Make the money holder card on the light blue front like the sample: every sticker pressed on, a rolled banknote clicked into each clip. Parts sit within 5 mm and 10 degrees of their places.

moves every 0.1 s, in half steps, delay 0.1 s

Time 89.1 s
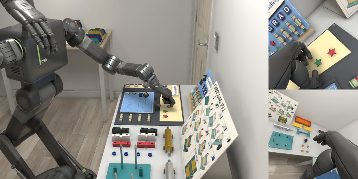C526 R428566467499600500589501455096t515488623i521606624m504606625r487607622l472604602e363581476 L536699601499600500401499514019t517477606i517429608m506456574r490460566l479461559e463661669

L504504496500490498500
hold
L500498504
hold
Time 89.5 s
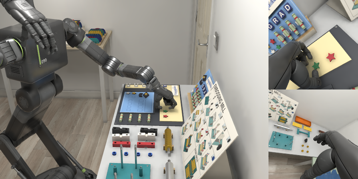C526 R428566467499600500589501455096t515488623i521606624m504606625r487607622l472604602e363582476 L537700600500600500400500508019t517477606i517429608m506456574r490460566l479461559e464661664

L500498502
L498502502
L500512502500502500500
L500518502
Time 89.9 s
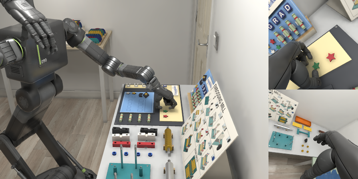C526 R428566467499600500589501455096t515488623i521606624m504606625r487607622l472604602e363582476 L538701600500600500400500508019t517477606i517429608m506456574r490460566l479461559e463661664

L500518502
L498512502
L500508502
L500504502
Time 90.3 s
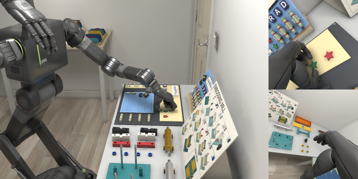C526 R428566467499600500589501455096t515488623i521606624m504606625r487607622l472604602e363582476 L538704600500600500400500509019t517477606i517429608m506456574r490460566l479461559e463662663

hold
hold
Lt500498500i500503500
Lt500495500i500505500
hold
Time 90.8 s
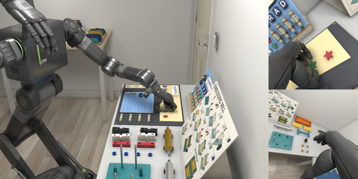C526 R428566467499600500589501455096t515488623i521606624m504606625r487607622l472604602e363582476 L538704600500600500400500509018t517476606i517431608m506456574r490460566l479461559e463662663

Li501505500
Li501505500
Lt501498500i501505500
Lt501498500i500499500
Lt500500499i500502499
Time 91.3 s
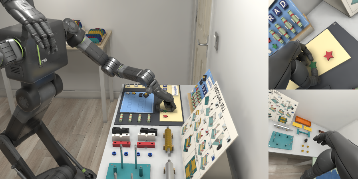C526 R428566467499600500589501455096t515488623i521606624m504606625r487607622l472604602e363582476 L538704600500600500400500509011t517472606i518436608m506456574r490460566l479461559e463662663

Lt500496498i501506497m500500498r500500499l500500499
Li501508497m500500497r500500497l500500497
Lt501494498m500500497
Lt501494498i501509497m500500497r500500497
Lt501493497i502509496m500500497r500500497l501499498
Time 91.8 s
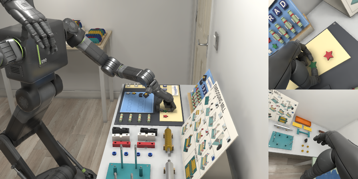C526 R428566467499600500589501455096t515488623i521606624m504606625r487607622l472604602e363582476 L538704600500600500400500509010t517471606i518435608m506456571r490460563l478461556e463662663

Lt500496498i501507497m500500497l501499498
Lt500495498m500500497r500500497l501499498
Lt500494498i501509496m500500497r500500497l500499498
L498498502t500495498i501508496m500500497l500500498
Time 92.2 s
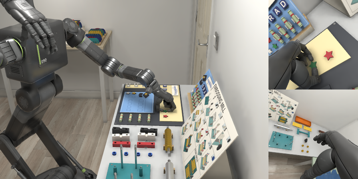C526 R428566467499600500589501455096t515488623i521606624m504606625r487607622l472604602e363582476 L538704600500600500400500509010t518471606i518436609m506456568r490460560l479460554e463662663

L500496502t500494497m500500497r500499498l500500498
L500490502t500493497i502510495m500500497l500499498
L500484502t500496498i501507497m500499498r500499498
L493478507r499499499
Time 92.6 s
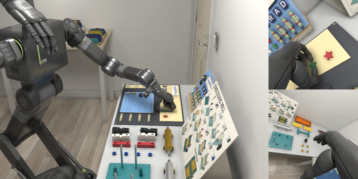C526 R428566467499600500589501455096t515488623i521606624m504606625r487607622l472604602e363582476 L538704600499600500400499509010t517471607i517436609m506456564r490459557l478459552e463662663

L486476515r499499499
L471474529r499498499
L451472545e484502561
L433478564
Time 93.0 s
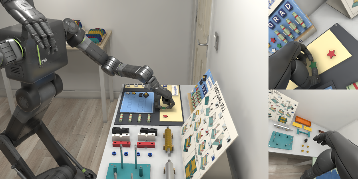C526 R428567467499600500589501455096t515488623i521606624m504606625r487607622l472604602e363582476 L534699603500600500400500508011t518471607i517436609m506455563r490458556l478458551e461662670

L422488574t500495497
L415496580t500494497i502508496
L413498580t500492496i502509495
L411498581t500491496i502511495
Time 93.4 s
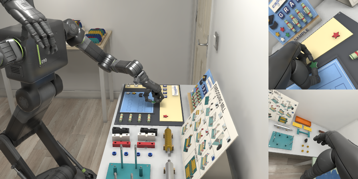C526 R428566467499600500589501455096t515488623i521606624m504606625r487607622l472604602e363582476 L519696617500600500400500508011t517471607i518436609m506455563r490457556l478458551e452662688

L411500581t501490495i502511494e443470603
L411502581i502512494
L413508582
L418514578
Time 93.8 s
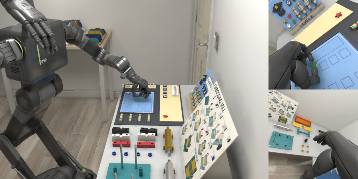C526 R428566467499600500589501455096t515488623i521606624m504606625r487607622l472604602e363582476 L502697633500600500400500508011t517471607i518436608m506455563r490457556l478458551e440655708

L427518569
L440518554t500491496i501510495
L458516536t500495497i501507497m500500499e474460540
L478512522t500496497i501506497
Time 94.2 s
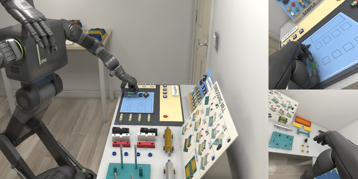C526 R427566468500600500589500455096t515488623i521606624m504606625r487607622l472604602e363582476 L488700645500600500400500508011t517471607i518436608m506455563r490457556l478458551e430645721

hold
L500500502
hold
L500500500
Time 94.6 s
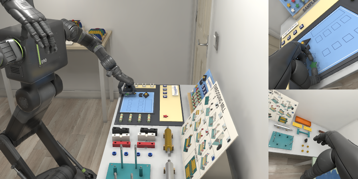C526 R427566468500600500589501455096t515488623i521606624m504606625r487607622l472604602e363582476 L486701647500600500400500508011t517471606i518436609m506455562r490457556l478458551e430644722

hold
hold
L502500500
hold
L502500500
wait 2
L502506500500494500500
L502510500500488498500
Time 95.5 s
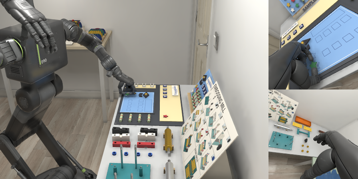C526 R427566468500600500589500455096t515488623i521606624m504606625r487607622l472604602e363582476 L486701647500600500400500508011t517471606i518436609m506455562r490457556l478458551e430644722

L502512500
L500510500500494500500
L500510500
L500508500
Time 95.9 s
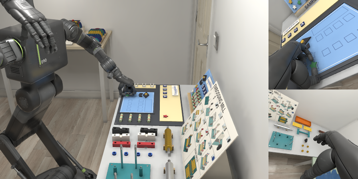C526 R427566468500600500589501455096t515488623i521606624m504606625r487607622l472604602e363582476 L486703647500600500400500503011t517471606i518436609m506455562r490457556l478458551e429647720

hold
L502504500t500497498i500505498
Lt500499500i500502500
Lt500501500i500499500
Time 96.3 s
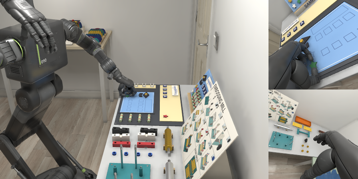C526 R427566468500600500589500455096t515488623i521606624m504606625r487607622l472604602e363582476 L486704647500600500400500502011t517471606i518436608m506455562r490457556l478458551e428648720

Lt500502500
Lt500503500i500497500
Lt500503501
Lt500503500i500497500
